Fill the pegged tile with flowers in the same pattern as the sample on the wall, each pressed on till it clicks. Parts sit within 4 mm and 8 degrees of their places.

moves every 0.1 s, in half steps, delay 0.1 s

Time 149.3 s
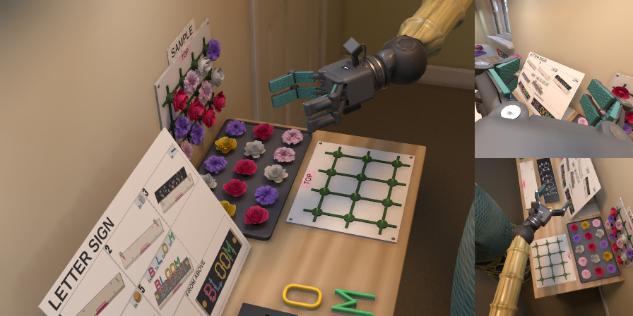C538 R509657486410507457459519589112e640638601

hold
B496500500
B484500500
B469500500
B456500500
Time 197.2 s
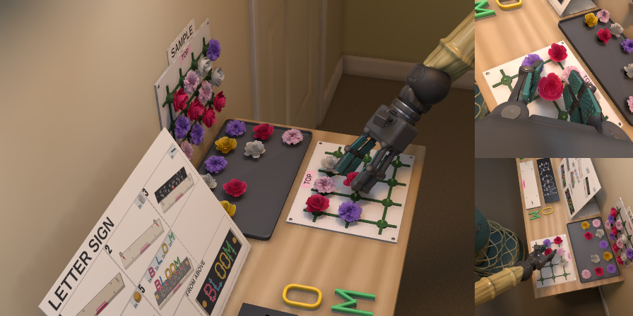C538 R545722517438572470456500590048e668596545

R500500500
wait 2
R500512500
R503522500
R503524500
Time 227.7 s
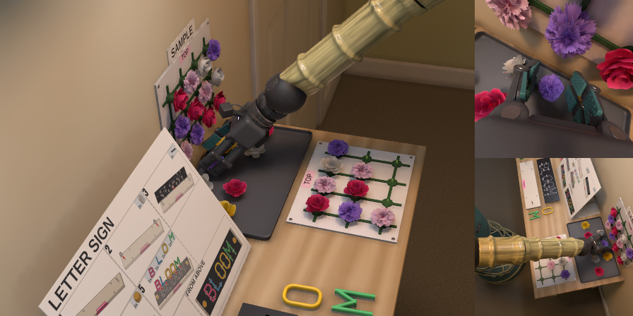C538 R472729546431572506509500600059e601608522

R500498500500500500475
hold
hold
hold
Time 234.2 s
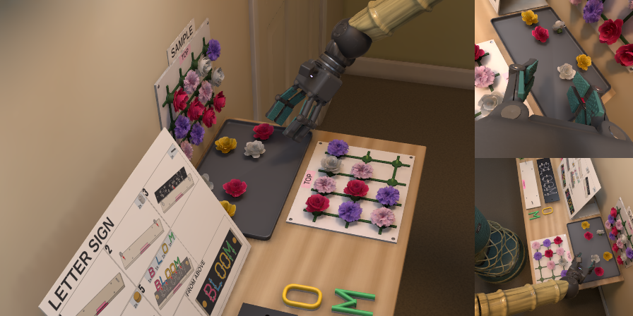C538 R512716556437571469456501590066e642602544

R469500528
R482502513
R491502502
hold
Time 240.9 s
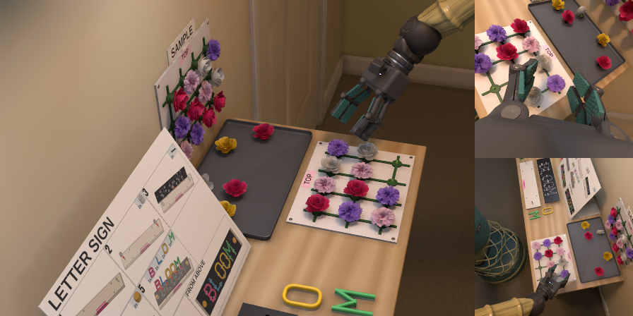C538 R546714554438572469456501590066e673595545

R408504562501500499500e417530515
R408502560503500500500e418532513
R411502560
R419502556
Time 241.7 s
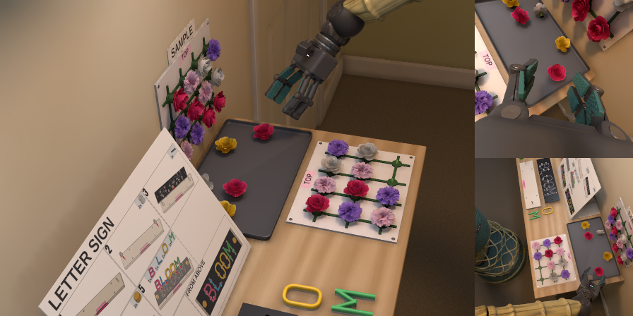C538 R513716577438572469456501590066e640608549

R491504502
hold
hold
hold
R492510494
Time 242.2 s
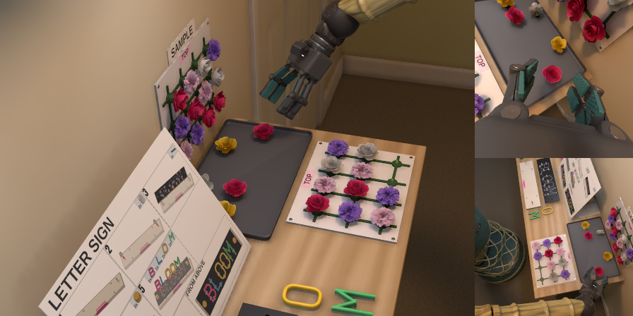C538 R511716578438572470456500590066e638610549

R482522489
R470536484
R466544482
R466540482
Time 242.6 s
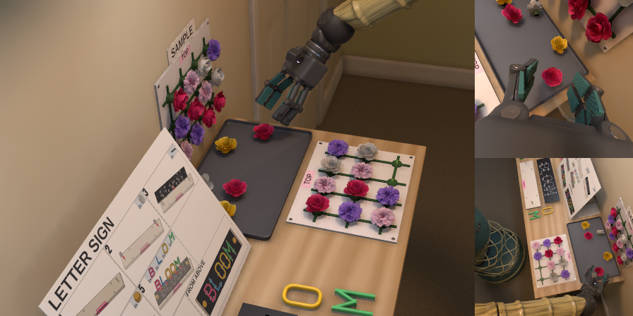C538 R507721576438572470456500590066e634612550

R471532485
R481520490
R489512494
R495504497
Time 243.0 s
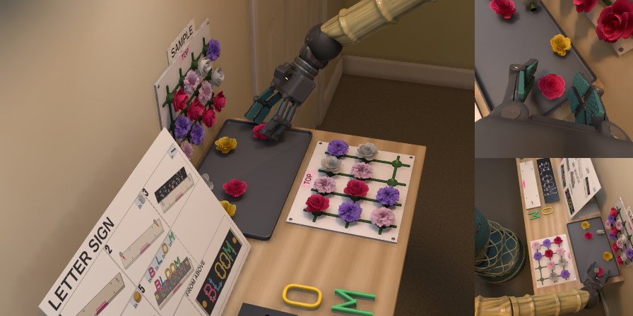C538 R501728573438572470456500590066e628617550

hold
R500500497500500500468
hold
hold
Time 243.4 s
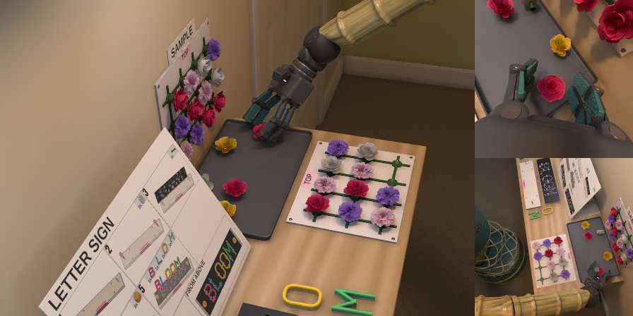C538 R500729572438572470456500590063e627618550

R500498500
R501496501
R507480502
R514462504
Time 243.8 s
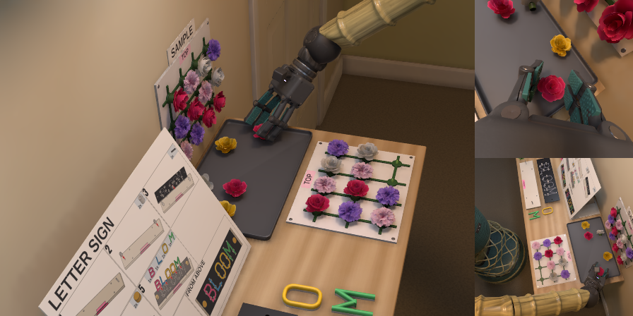C538 R500729572438572470456500590049e627618550

R527442503
R540436497
R561450475
R577474451
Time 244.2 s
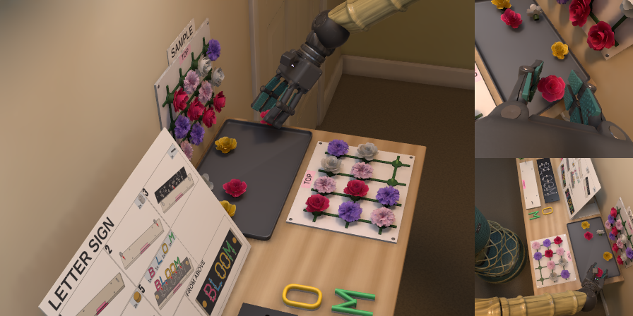C538 R506718573438572470456500590049e634610548

R582490438
R583498434
R584502431e578470495
R584500431
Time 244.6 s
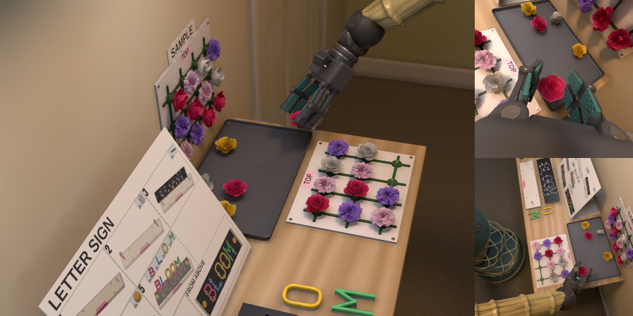C538 R523714561437572470457500590049e651600545

R583500434
R582500433
R582502433
R585502433
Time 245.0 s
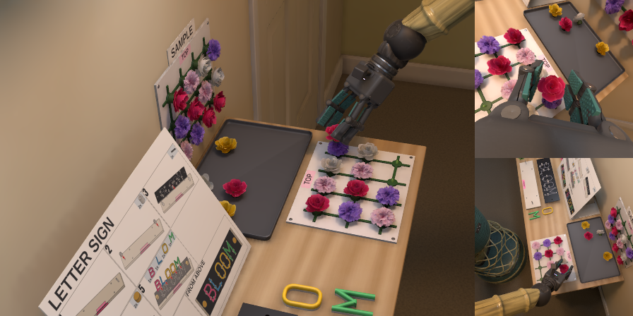C538 R542714546437572470457500590049e668595544

R585502433
R581502434
R566512447
R548524460
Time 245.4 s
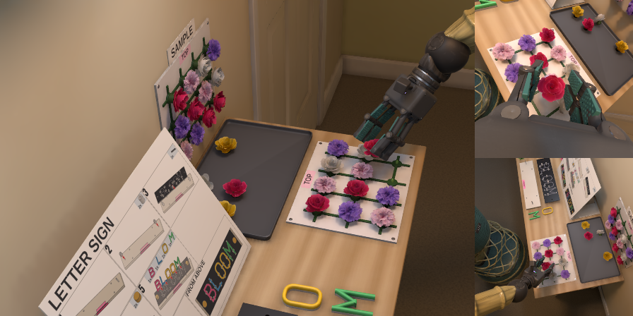C538 R560714532437572470457500590049e684591540

R527532479
R509530492
R501520499
R500510500
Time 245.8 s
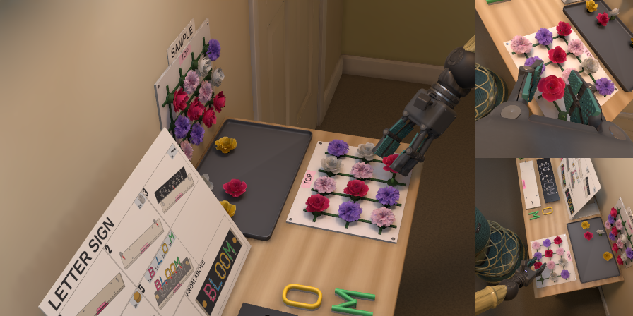C538 R567720526438572469456500590049e689594543

R500504500
hold
hold
hold
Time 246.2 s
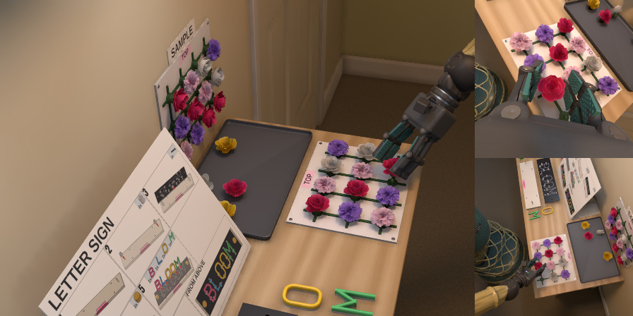C538 R567722526438572470456500590049e688595544

R499498499
hold
hold
R499498499
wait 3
R500510500
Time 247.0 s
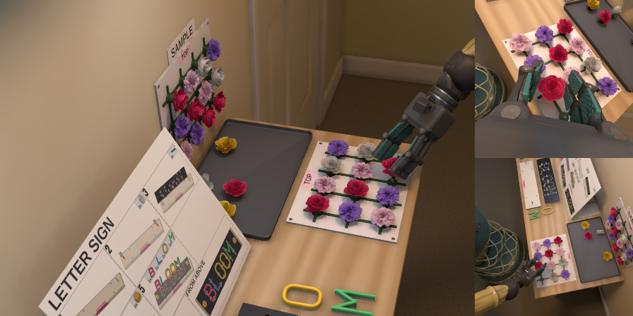C538 R567722526438572470456500590049e688595544

R500522500
R500524500
R500522500
R499518499
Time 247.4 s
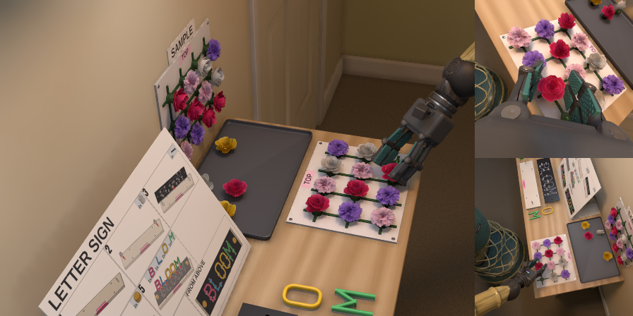C538 R567726526438572469456500590049e687598547

R499516499
R499516499
R499518499
hold
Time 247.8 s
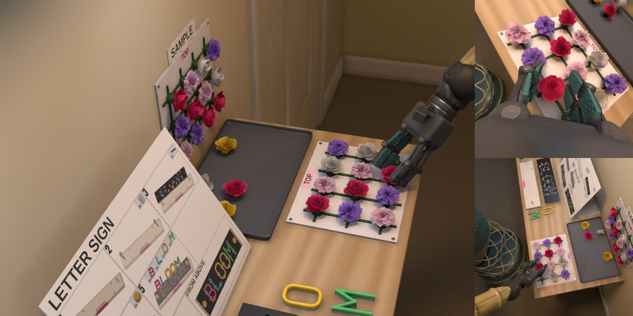C538 R567727526437572470456499590049e687600549

hold
R499508499
R499500499500500497517
R499498499
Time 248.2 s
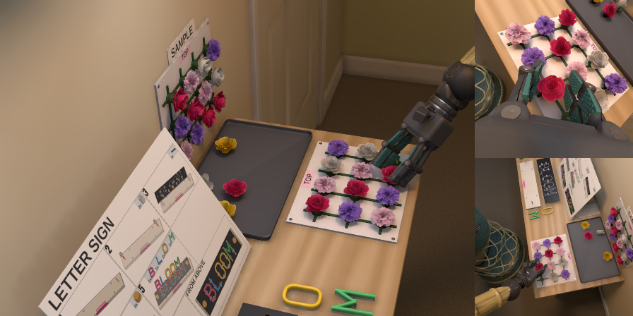C538 R567727526437572470456500590049e688600549

R499498499500500500500
hold
R500496500
R499480499
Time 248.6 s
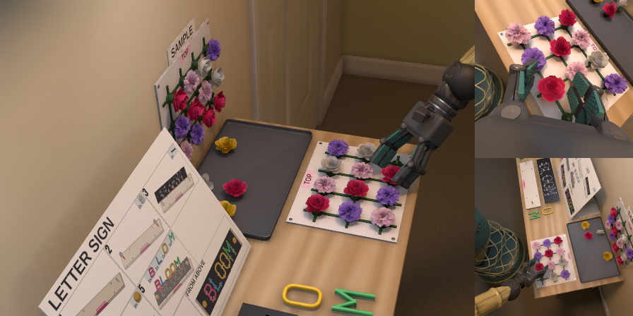C538 R567727526438572470456500590066e687600549

R496462498
R485446498e500462460
R465442499e483460459
R435460499500504500500e451474474
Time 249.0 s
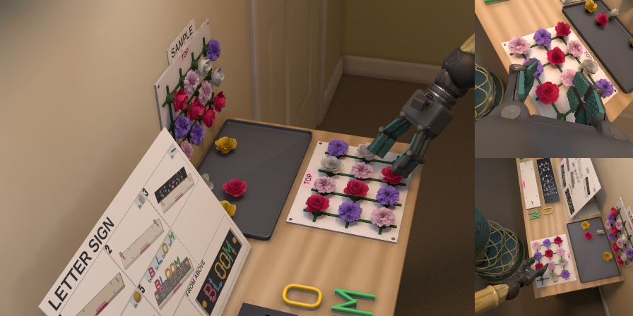C538 R564718526437572470456500590066e688594543

R411482499500506500500e424492495
R399498501500508500500e412504503
R398502499500508500500e410510504
R400502498500508500500e412512500
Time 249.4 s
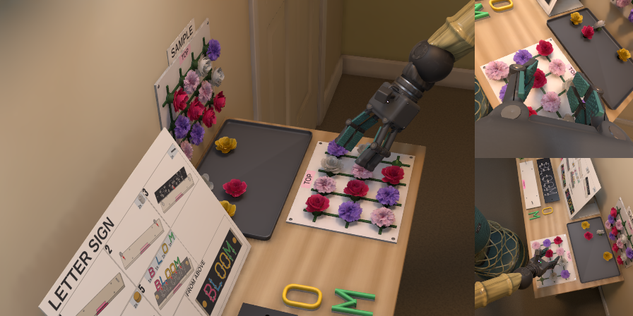C538 R545714526437572473460500592066e673590539

R398502499501508501500e412512495
R398502499500510503500e413512492
R399502501499510501500e413512489
R399502501501508501500
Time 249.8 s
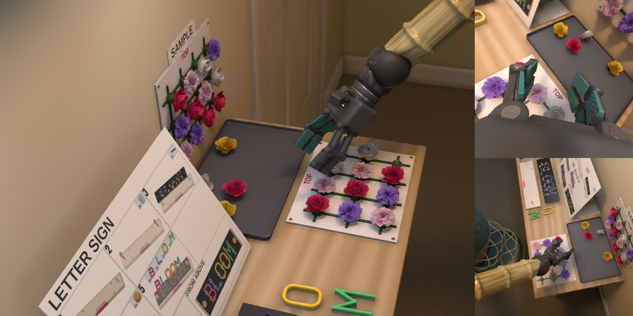C538 R523715526435572476466500594066e652592537

R401504500501508501500
R411504502500508500500
R423500501501508501500
R442500501
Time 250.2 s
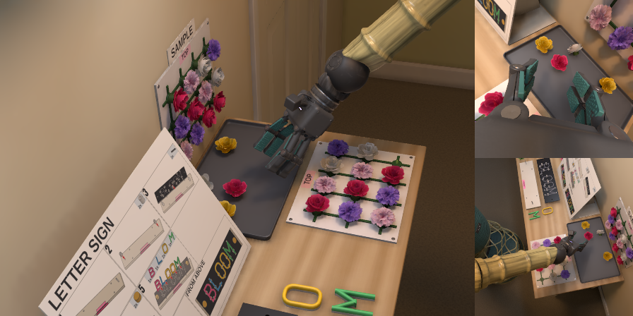C538 R502715526434573480471500596066e633594531

R460502500
R477504501
R489502499
hold
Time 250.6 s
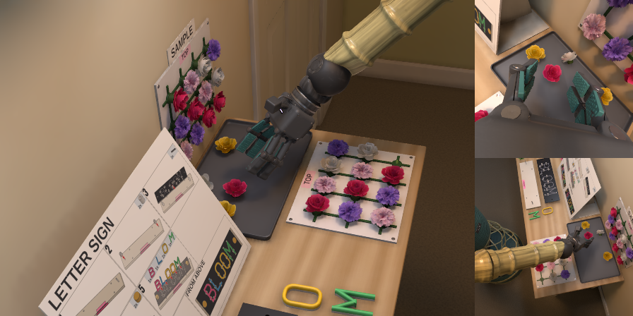C538 R494716526434572481472500596066e625596529

hold
hold
hold
hold
R503502500
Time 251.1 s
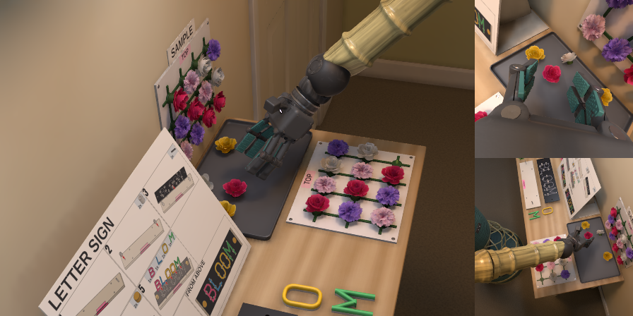C538 R494716526433572481472499596066e625596529

hold
hold
hold
R489512496
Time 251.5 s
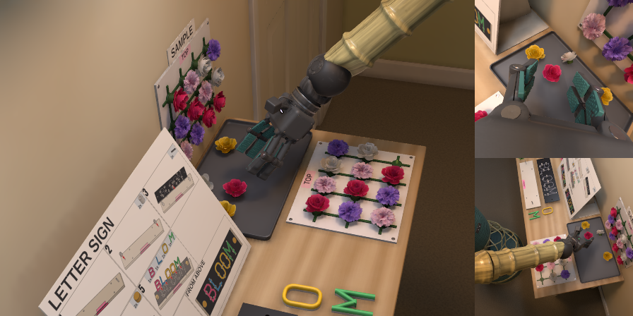C538 R495716526433572481473499596066e625596529

R479524494
R468536491
R462540488
R465540488
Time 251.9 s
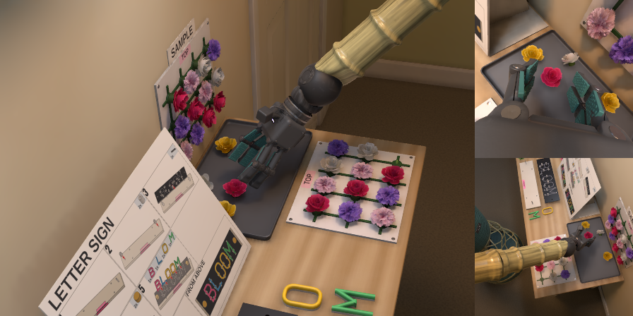C538 R489722525434572481472500596066e620600530

R469532492
R481522493
R488512495
hold
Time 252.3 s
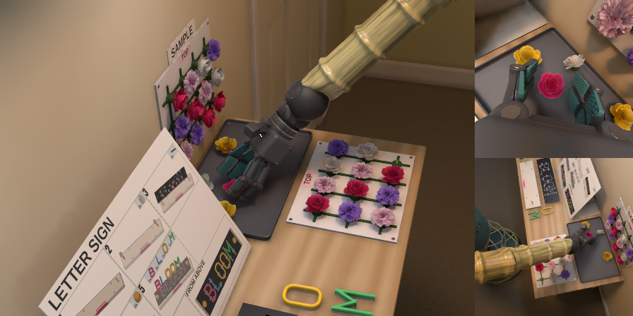C538 R484729523434572481472499596066e613606531

hold
R500500500499500499468
R500500500
R500500497500500500500
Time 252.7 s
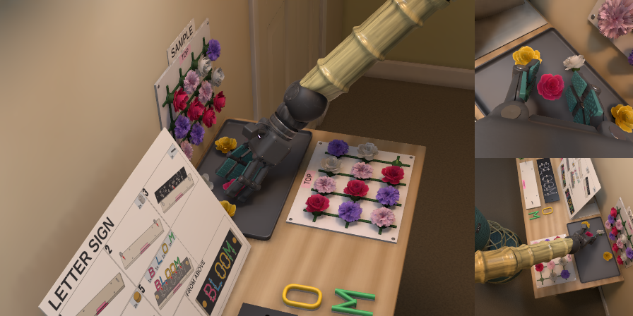C538 R483729523434573481472500596050e612607531

hold
R501496501
R507482502
R515464502
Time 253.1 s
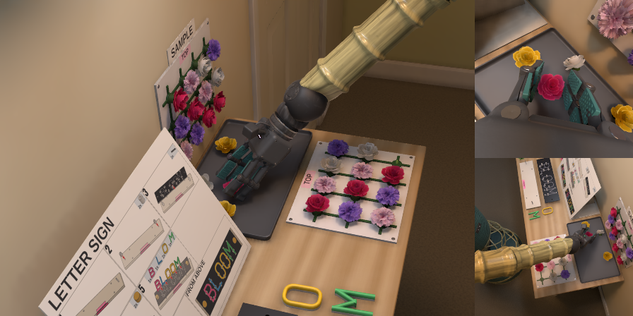C538 R483728523434572481472500596047e612607531

R527444506
R539438511
R564450515
R585470518500498500500
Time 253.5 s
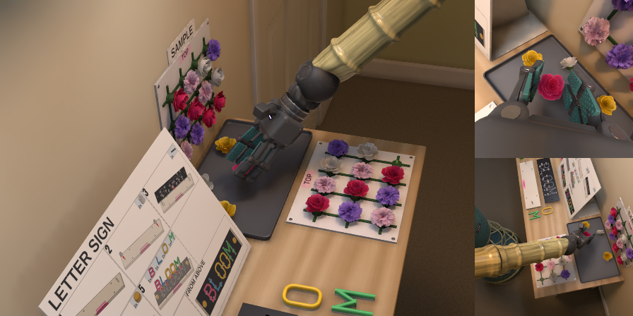C538 R491717525433572481473500596047e619598527

R596488522500494500500
R599498522499492499500
R599502519499492499500
R599502519500492500500e591498534
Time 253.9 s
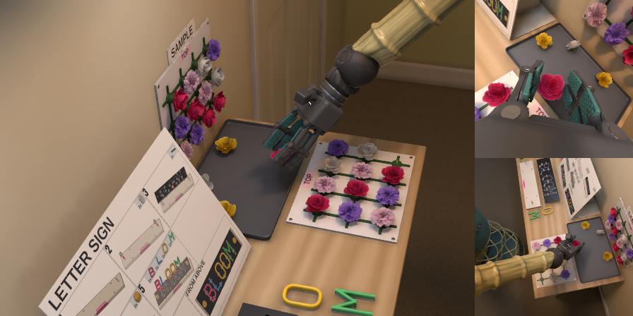C538 R512714529434572479469500595047e638593533

R599500519500492500500e593498530
R601502520499492499500
R599502519499492499500
R599502522500492497500
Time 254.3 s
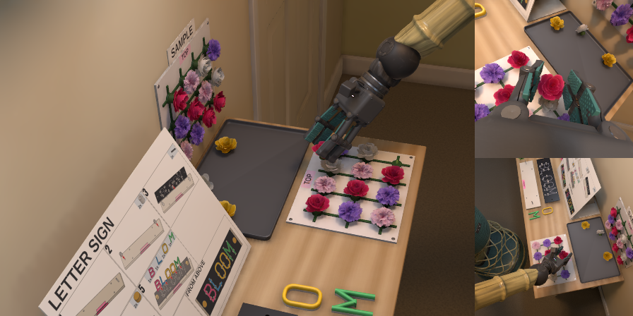C538 R534714534435572475464500593047e659593540

R599502522500492497500
R601500520501492499500
R601502520501492499500
R597504519499492499500
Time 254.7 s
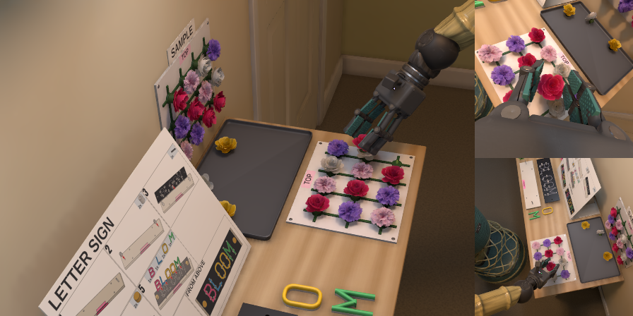C538 R556714538436572472459499591047e679592541

R578514516
R557526513
R531532508
R511530504501500499500
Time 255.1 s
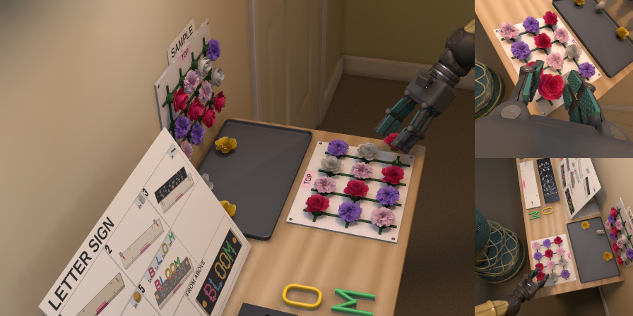C538 R571718541437572469456500590047e693593542

R501520501
R500510500
hold
R499500499
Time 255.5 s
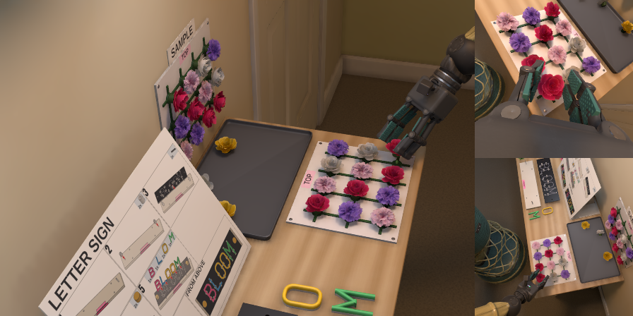C538 R572722542438572470456500590047e693596544

hold
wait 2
R503512500498500494500
R505522503498500489500
R501524501
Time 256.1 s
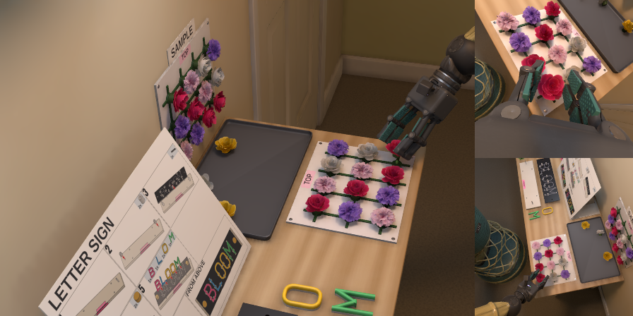C538 R572723542439573469456501590047e691595544

R500522500500500497500e489512512
R501520501e499516517
R500518500e499514514
R499516499e495510510
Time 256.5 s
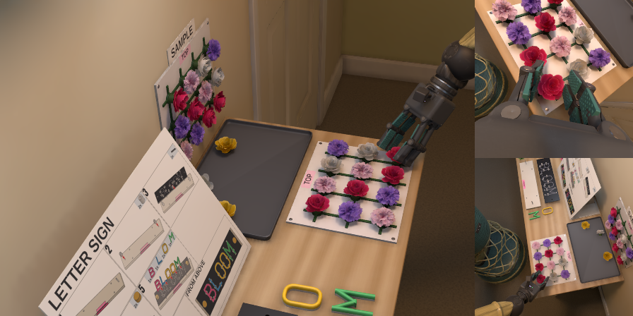C538 R573727542442575469456503590047e688596545

R499518499e492510509
Re492510509
R499518499497500497500
hold
